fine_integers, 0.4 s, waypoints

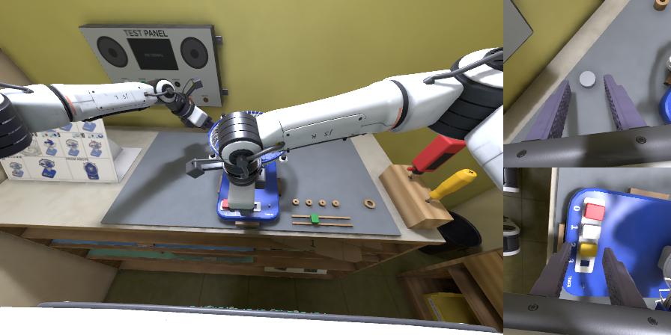R 376 29 75, 15 0 -99, 99 0 15, 46. L 699 155 75, 43 -44 -79, -71 -70 0, 49. Camera 148 3 489, 65 3 -76, 4 -100 0
37602,2922,7483,21398,21494,1639,4579,69904,15475,7482,25428,-10597,8720,4872

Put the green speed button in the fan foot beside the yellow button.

36389,-3568,10933,21402,21480,1627,4579,69896,15474,7479,25431,-10598,8720,4872
